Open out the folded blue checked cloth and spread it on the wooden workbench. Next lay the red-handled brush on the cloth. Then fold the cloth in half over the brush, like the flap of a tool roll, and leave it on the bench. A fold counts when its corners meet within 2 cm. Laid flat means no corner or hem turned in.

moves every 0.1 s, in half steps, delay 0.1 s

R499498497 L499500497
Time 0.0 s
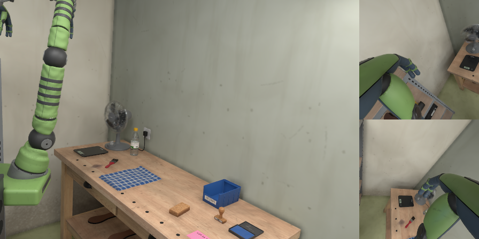C512 R348490671500600500481500598118t515472641i523610644m506610644e359517603 L267496665500600500520500402118t515527641i523390644m506390644e244518593

R499500497 L499502497
R499506497e500508500 L499506497e500508500
R496516498e500518500 L498516499e501518503
R496526498e499528502 L496526498e501530503
R498538499e500538500 L498536499e501540503
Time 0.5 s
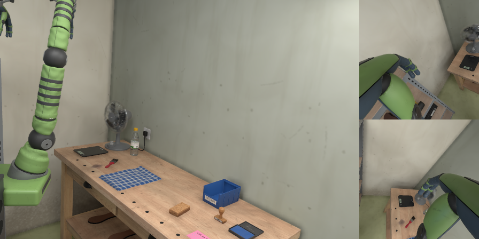C512 R348491671500600500481500598118t515472641i523610644m506610644e359519603 L267498665500600500520500402118t515527641i523390644m506390644e244520592

R499546497e501546498 L499546497e499546497
R499556497e502552490 L499556497e495550491
R497564497e504556480 L499564497e489550480
R499564497e504556480 L497564497e490552483
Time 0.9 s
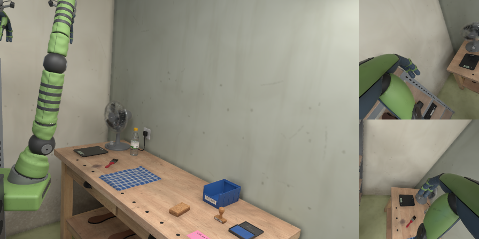C512 R348499671500600500480500598118t515472641i523610644m506610644e360527602 L267506665500600500520500402118t515527641i523390644m506390644e243528591

R499558497e502556490 L497558497e495554491
R499556497e501556494 L498556499e496554494
R498552499e500554500 L498552499e499554502
R498554499e500554500 L498554499e500554500
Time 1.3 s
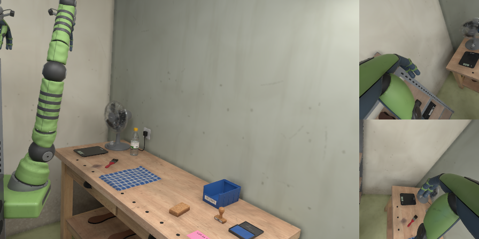C512 R348509671500600500481500598118t515472641i523610644m506610644e360536600 L267516665500600500520500402118t515527641i523390644m506390644e242536590

R499552497e500554500 L499554497e500554500
R499552497e500554500 L499552497e502554501
R499550497e499554502 L499550497e501554503
R499552497e501554498 L499552497e500554500
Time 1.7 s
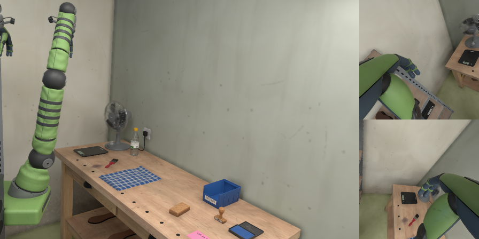C512 R348518671500600500481500598118t515472641i523610644m506610644e360545600 L267525665500600500520500402118t515527641i523390644m506390644e243545590

R498554499e500554500 L498554499e500554500
R498554499e499554502 L498554499e500554500
R499550497e498554504 L499550497e503556503
R499552497e501554498 L499554497e500554500
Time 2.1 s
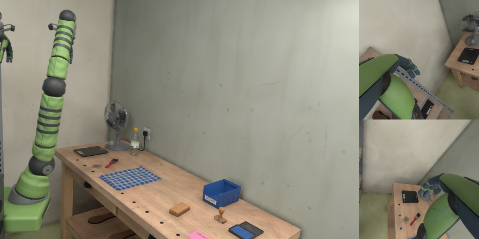C512 R348527671500600500481500598118t515472641i523610644m506610644e360554600 L267533665500600500520500402118t515527641i523390644m506390644e243554590

R499552497e501554498 L499554497e500554500
R498554499e500554500 L498554499e500554500
R496554498e501554498 L496554498e498554499
R498552499e499554502 L498552499e502554501
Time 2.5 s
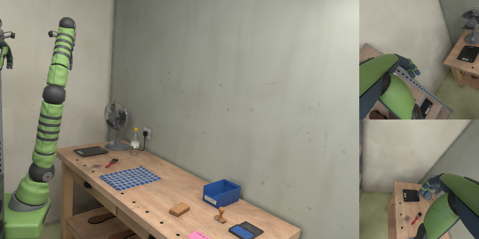C512 R348536671500600500481500598118t515472641i523610644m506610644e360563600 L267542665500600500520500402118t515527641i523390644m506390644e242563590

R499554497e501554498 L499554497e499554497
R499550497e499554502 L499550497e503554503
R499552497e500554500 L499552497e499554502
R499550497e499554502 L499552497e501554503
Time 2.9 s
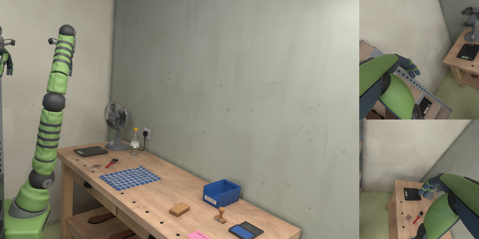C512 R348545671500600500480500598118t515472641i523610644m506610644e360572600 L267551665500600500520500402118t515527641i523390644m506390644e243572590

R498552499e501554503 L498552499e501554503
R498552499e500554500 L498552499e500554500
R498554499e501554498 L498552499e500554500
R499552497e499554502 L498552499e502554501
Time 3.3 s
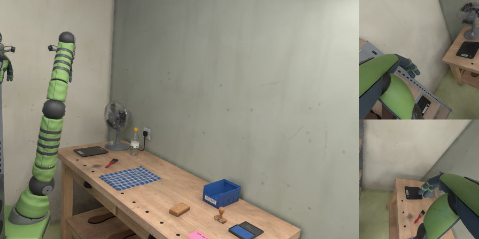C512 R348553671500600500481500598118t515472641i523610644m506610644e360580600 L267560665500600500520500402118t515527641i523390644m506390644e243580590

R499552497e500554500 L499552497e500554500
R499550497e499554502 L499552497e502554501
R498550499e500554504 L499550497e503554503
R498544499e496554514 L498544499e507556514
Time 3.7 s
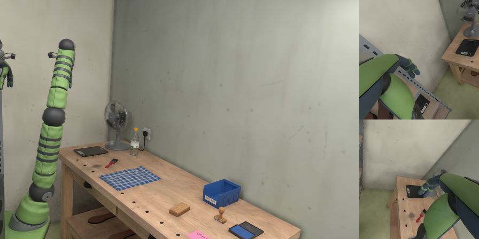C512 R348562670500600500481500598118t515472641i523610644m506610644e360589601 L267568665500600500520500402118t515527641i523390644m506390644e243589590

R498536499e495548522 L498536499e512554523
R499526497e496536518 L498526499e510540517
R499516497e500522511 L499516497e505524509
R499506497
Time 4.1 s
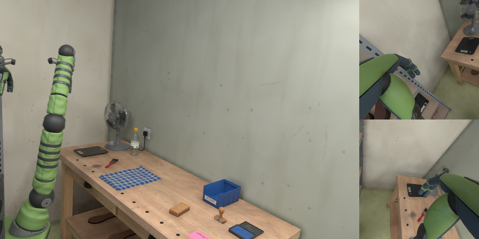C512 R348568671500600500481500598118t515472641i523610644m506610644e359596603 L267574665500600500520500402118t515527641i523390644m506390644e244597593

hold
hold
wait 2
Re512502503 L498500499
Re519504506
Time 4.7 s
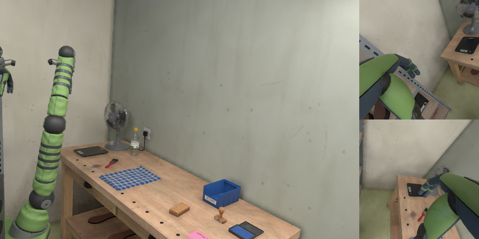C512 R348569670500600500481500598118t515472641i523610644m506610644e360596604 L267575665500600500520500402118t515527641i523390644m506390644e244597593

Re526504511
Re525504513
Re523504512
Re522506514
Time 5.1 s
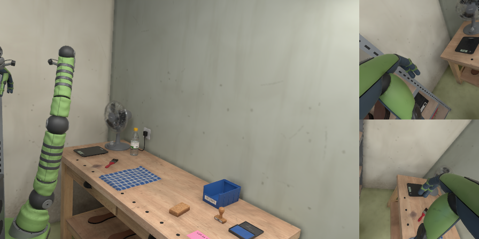C512 R348569670500600500480500598118t515472641i523610644m506610644e364597605 L267575665500600500520500402118t515527641i523390644m506390644e244597593

hold
Re518506514
hold
Re517504516
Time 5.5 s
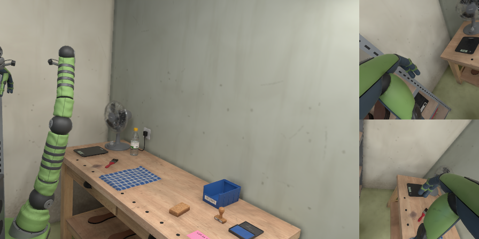C512 R348569670500600500481500598118t515472641i523610644m506610644e367597608 L267575665500600500520500402118t515527641i523390644m506390644e244597593

hold
R499502502t500503501i500497500m500497500e514504508
R505518513501508498500t500508502i500492500m500492500e502500470
R514536528501518498500t500510502i500488500m500488500e496498444
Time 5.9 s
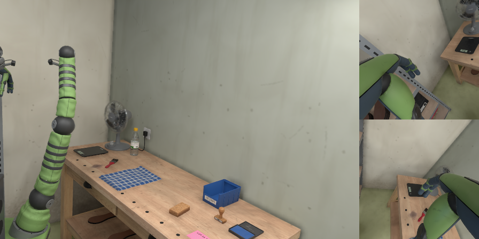C512 R348569671500600500481500598118t515474642i523608644m506609644e368598608 L267575665500600500520500402118t515527641i523390644m506390644e244597593

R524556545501528498500t500510503i500488500m500488500
R534574561502538501500t500511501i500488500m500488500
R542590573502544501500t500510500i500488500m500488500
R546600579503550499500i500488500m500488500
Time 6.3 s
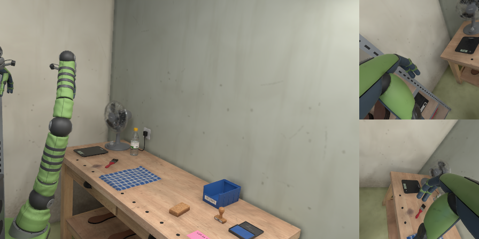C512 R352578679500600500497500600089t515488644i523592644m506593644e367598597 L267575665500600500520500402118t515527641i523390644m506390644e244597593

R546604584503552499500t500505500i500488500m500488500
R544604583503552497500t500503498i500495500m500490500
R543604585503550497500t500509499i500495500m500495500
R544602583503550497500t500508501i500496500m500497500
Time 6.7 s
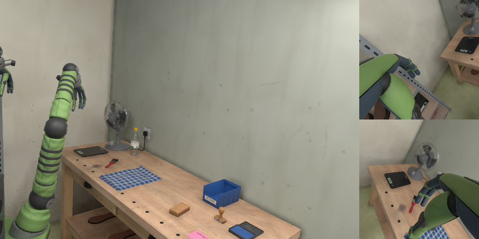C512 R360595692501600500525499597071t515493644i523580644m506578644e364598593 L267575665500600500520500402118t515527641i523390644m506390644e244597593

R543602585503550497500t500510501
R543602585503550497500t500503501i500497500m500497500
R543602585503550497500t500501500i500499500m500499500
R544602583503550499500t500502501
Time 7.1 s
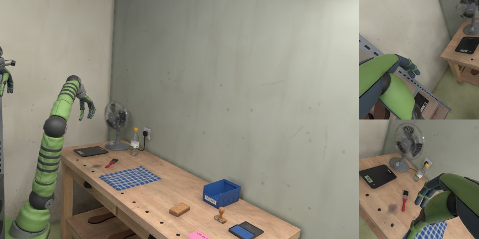C512 R368612706503600501552498586059t515502645i523576644m506576644e364597598 L267575665500600500520500402118t515527641i523390644m506390644e244597593

R544604583501550498500t500510502i500495499m500498499
R543604585501550498500t500503500i500501500m500501500
R543602585503552497500
R543602585503552497500
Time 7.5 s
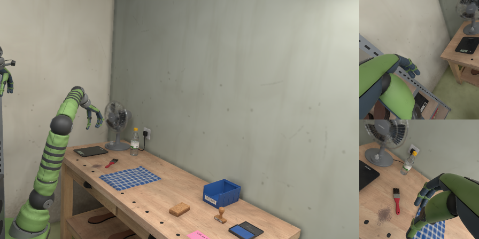C512 R375630721503600500574497567053t515507646i523574644m506575643e370599612 L267575665500600500520500402118t515527641i523390644m506390644e244597593

R544602583503552497500
R543602585503550497500
R543602585503550497500
R543602585502550496500e552572635
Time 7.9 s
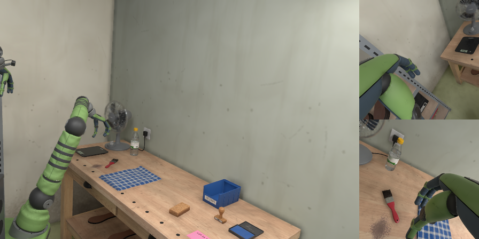C512 R383647735505600500590495543056t515506646i523576644m506576644e381607632 L267575665500600500520500402118t515527641i523390644m506390644e244597593

R544602583501550498500e539578633
R544604583501550498500e527584632
R544602583503550499500e511586628
R543602585503550497500e501592625
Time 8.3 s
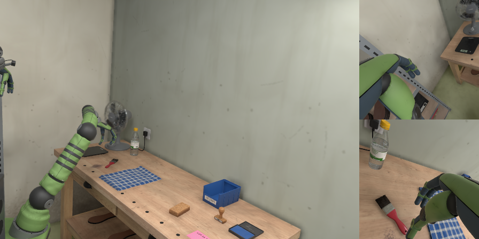C512 R391664749505600499599495516056t515506646i523576644m506577644e387620654 L267575665500600500520500402118t515527641i523390644m506390644e244597593

R543598580502550496500
R539592574502546496500
R531576559502538496500e467570588
R517546536e472542553
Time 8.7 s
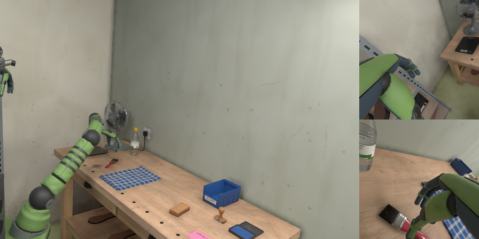C512 R398680762506600498599494488056t515506646i523577644m506577644e384635672 L267575665500600500520500402118t515527641i523390644m506390644e244597593

hold
R501502503
hold
R499498497500500500500
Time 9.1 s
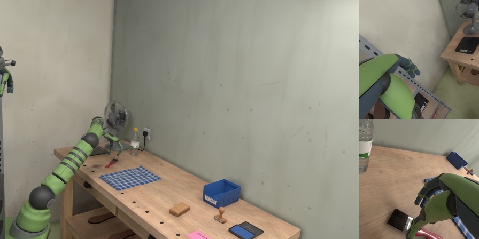C512 R400684766507600498598493481056t515506646i523576644m506577644e382637675 L267575665500600500520500402118t515527641i523390644m506390644e244597593

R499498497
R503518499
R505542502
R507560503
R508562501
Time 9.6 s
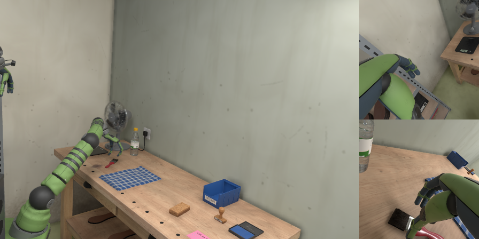C512 R400689766507600498598493481056t515506646i523576644m506577644e383638676 L267575665500600500520500402118t515527641i523390644m506390644e244597593

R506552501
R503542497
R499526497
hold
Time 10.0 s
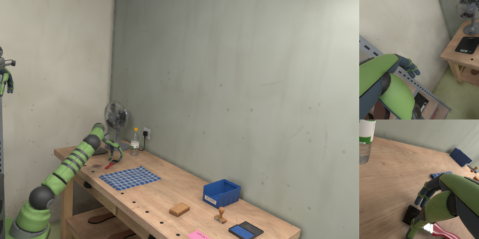C512 R401698766507600498598493481056t515506646i523576644m506577644e385639676 L267575665500600499520500402118t515527641i523390644m506390644e244597593

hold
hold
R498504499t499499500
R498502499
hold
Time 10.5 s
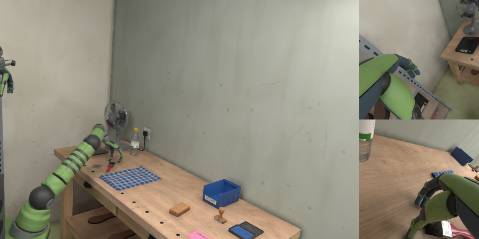C512 R401698766507600499598493481056t515505646i523576644m506577644e385640676 L267575665500600500520500402118t515527641i523390644m506390644e244597593

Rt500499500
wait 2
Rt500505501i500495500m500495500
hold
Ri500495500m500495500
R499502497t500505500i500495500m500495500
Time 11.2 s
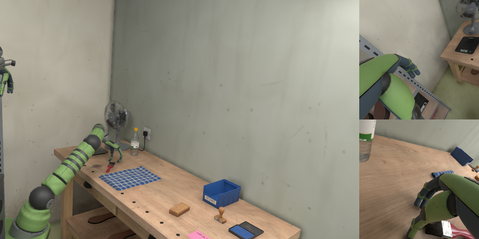C512 R401698766506600499598493481049t515507646i523572644m506572644e385640676 L267575665500600500520500402118t515527641i523390644m506390644e244597593

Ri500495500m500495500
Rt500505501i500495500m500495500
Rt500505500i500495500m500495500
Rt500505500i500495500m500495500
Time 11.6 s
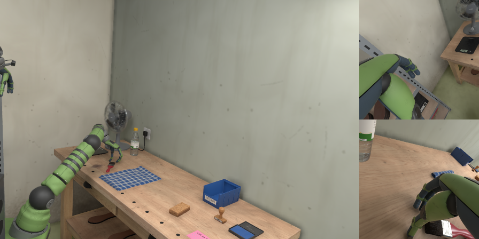C512 R401698766506600499598493481040t515510646i523565644m506565644e385640676 L267575665500600500520500402118t515527641i523390644m506390644e244597593

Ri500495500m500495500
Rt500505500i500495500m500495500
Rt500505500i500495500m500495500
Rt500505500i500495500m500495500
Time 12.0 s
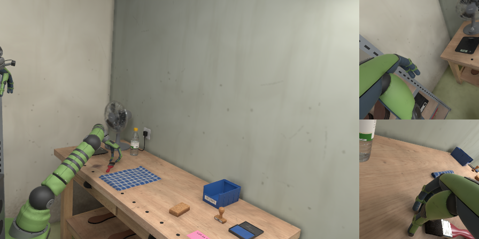C512 R401698766507600499598493481027t514517646i523559644m506559644e385640676 L267575665500600500520500402118t515527641i523390644m506390644e244597593

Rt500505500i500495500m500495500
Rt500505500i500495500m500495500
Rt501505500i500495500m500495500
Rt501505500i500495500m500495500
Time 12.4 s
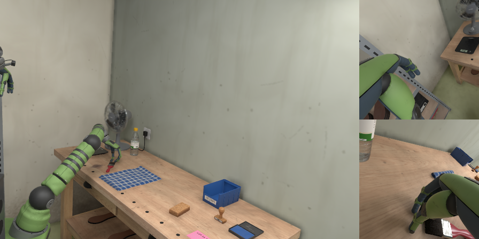C512 R401698766507600499598493481016t514521647i523552644m506552644e385640676 L267575665500600500520500402118t515527641i523390644m506390644e244597593

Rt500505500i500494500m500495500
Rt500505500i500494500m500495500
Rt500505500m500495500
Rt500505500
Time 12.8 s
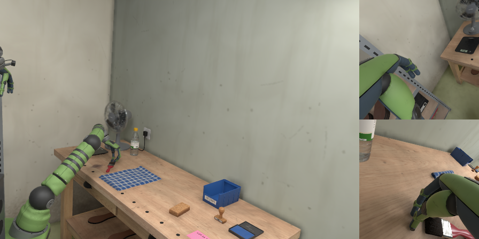C512 R401698766507600499598493481005t514526646i523545644m506546644e385640676 L267575665500600500520500402118t515527641i523390644m506390644e244597593

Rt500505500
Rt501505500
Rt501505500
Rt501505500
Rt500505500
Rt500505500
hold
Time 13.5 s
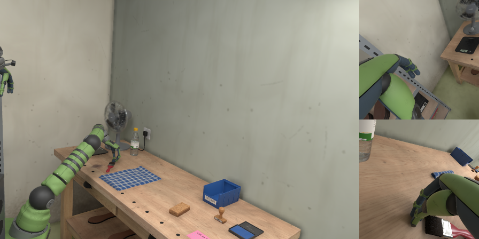C512 R401698766507600498598493481000t514533646i523545644m506544644e385640676 L267575665500600500520500402118t515527641i523390644m506390644e244597593

Rt500504500
R499498497t500499500i500505500m500506500
R499488497500498500500t501493500i501511500m500512501
R499476497500494500500t501485500i500515499m500512499
R499466497500492500500t501477500i500517500m500513499
R498460495500490500500t500479499i499517500m500514499
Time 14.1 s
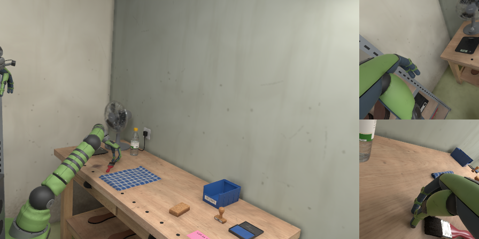C512 R401696766507600498598493483018t516524647i524558644m506556644e385638675 L267575665500600499520500402118t515527641i523390644m506390644e244597593

R499462488500490500500t499485499i500516500m500515500
R499466482500490500500i500510500m500514501e513478475
R499476473500490500500e518476469
R499482467500490500500t500499500m500504500
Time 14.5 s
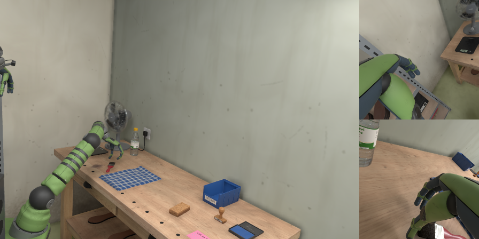C512 R401691765507600499599493488055t515505646i523576644m506575644e386635672 L267575665500600499520500402118t515527641i523390644m506390644e244597592

R498490464500490500500
R499494462500490500500
R499496462500490500500
R498498460500492500500
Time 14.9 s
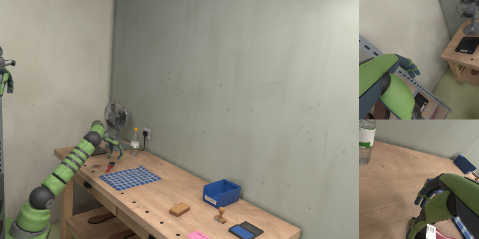C512 R401690759507600499600493494056t515505646i523576644m506577643e389630665 L267575665500600499520500402118t515527641i523390644m506390644e244597593

R500496461502492501500
R498498460500492500500
R499500462500490500500
R498504464500490500500
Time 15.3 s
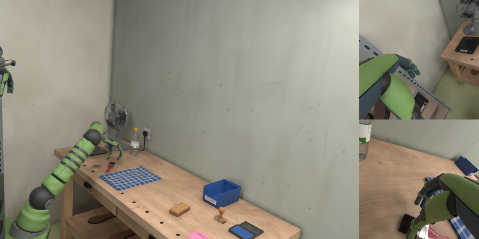C512 R401690753507600500600493499056t515505646i523576644m506577643e390625658 L267575665500600499520500402118t515527641i523390644m506390644e244597593

R499512469
R499520473500496500500
R499528482
R500530491
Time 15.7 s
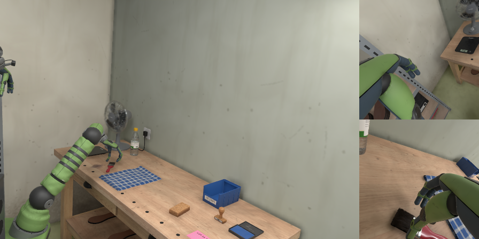C512 R401692748507600500600493503056t515505646i523576644m506577643e391622654 L267575665500600499520500402118t515527641i523390644m506390644e244597593

R500530496
R499526497e511510505
R499518497
hold
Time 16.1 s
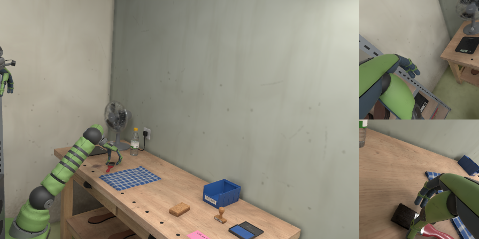C512 R401697748507600500600493503056t515505646i523576644m506577643e392623654 L267575665500600499520500402118t515527641i523390644m506390644e244597592

hold
hold
Rt500505500i500495500m500495500
hold
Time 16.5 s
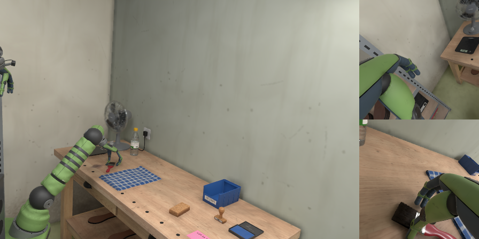C512 R401698748507600500600493503055t515505646i523575644m506576643e392623654 L267575665500600500520500402118t515527641i523390644m506390644e244597592

Rt500505501i500495500m500495500
Rt500505500i500495500m500495500
Rt500505500i500495500m500495500
Ri500495500m500495500
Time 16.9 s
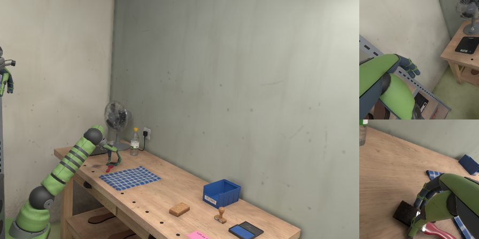C512 R401698748507600500600493503042t515511646i523568644m506568643e392623654 L267575665500600499520500402118t515527641i523390644m506390644e244597592

Rt500501500i500498500m500495500
Rt500501500m501500500
Rt500507501i499496499m500500499
Rt501513502i499493498m500498499
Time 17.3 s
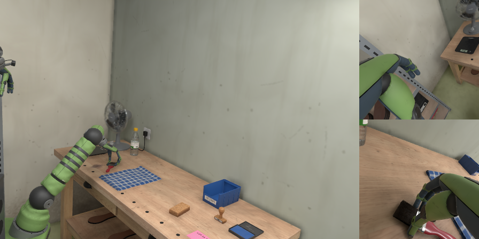C512 R401698748507600500600493503040t515512646i523567644m506567644e392623654 L267575665500600499520500402118t515527641i523390644m506390644e244597592

Rt501517501i499491497m500496498
Rm500496499
hold
Ri499491497
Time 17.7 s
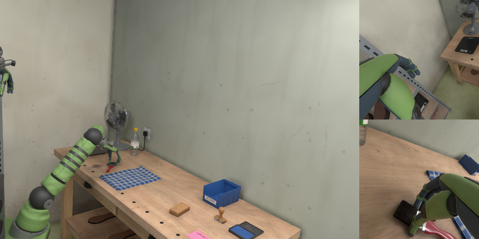C512 R401698748507600500600493503037t514514646i523566644m506566643e392623654 L267575665500600499520500402118t515527641i523390644m506390644e244597592

Rm500496499
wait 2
R499496497
R498488499
R494468504500502500500
R485450513501506498500t502511501i499492498
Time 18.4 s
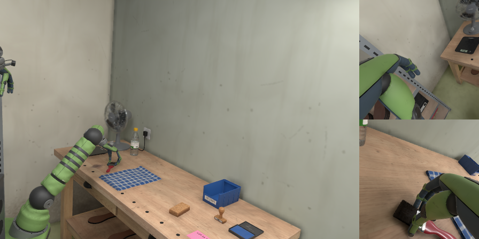C512 R401696748507600500600493503034t514516646i523565643m506566643e392623654 L267575665500600499520500402118t515527641i523390644m506390644e244597592

R465454535503518499500t502508501i499494499m499498499
R443472556503530499500t501506500i500495500m500497500
R426490572502540501500t500506500i500495500m500495500
R420496578500544500500t499498499i501502501m500500501e420572622
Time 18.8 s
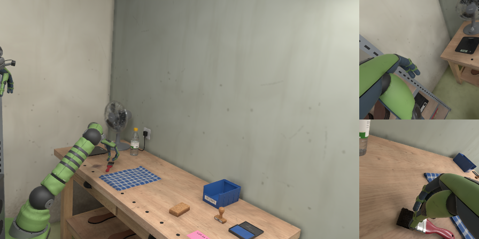C512 R394691756507600500599493489016t516527647i523557642m506561642e387628665 L267575665500600500520500402118t515527641i523390644m506390644e244597592

R431498568501538498500t499501499i501499502m500497501e413562604
R453498543501524498500t499502499m500497501e434538565
Ri500496501
Rt500505500i500495500m500495500
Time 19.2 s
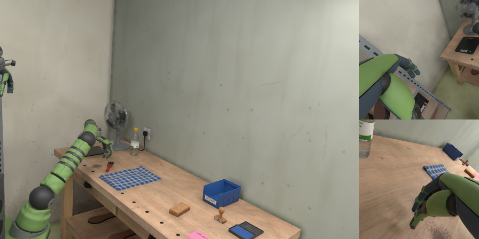C512 R385691765507600499596493472012t515529646i523556644m506557644e376636678 L267575665500600500520500402118t515527641i523390644m506390644e244597593

Rt500505500i500494500m500495500
Rt500505499i500494499m500495500
Ri500494500m500495500
R499496497t500497500i499500500m500499500
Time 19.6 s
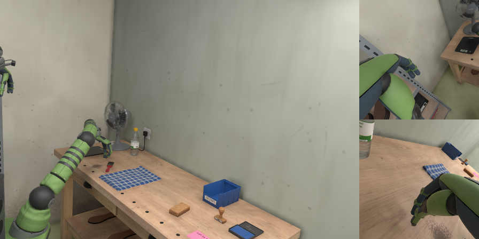C512 R385691765507600499596493472000t515535646i524548644m506551644e376636678 L267575665500600500520500402118t515527641i523390644m506390644e244597593

R499476497500496500500t500490501i500509500m500506500e492488494
R500450496501488503500t500484501i500515500m500513500e487474485
R514442482500478504500t500482500i500518500m500514500e505456459
R535458461501470507500t500482499i500518500m500515500
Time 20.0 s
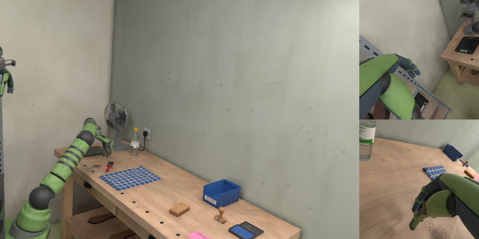C512 R386686765506600499597494477027t515520647i523562644m506562644e375633675 L267575665500600499520500402118t515527641i523390644m506390644e244597593

R558494438501468507500t500485499i500514500m500514500
R568524425501468507500m500510500
R567540422499470506500
R562544429499474506500
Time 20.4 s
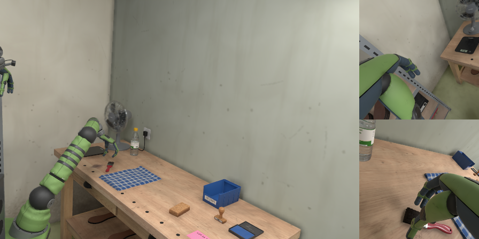C512 R396687754502600500600498495056t515505646i523576644m506576644e384622660 L267575665500600499520500402118t515527641i523390644m506390644e244597593

R545532448500482504500
hold
hold
hold
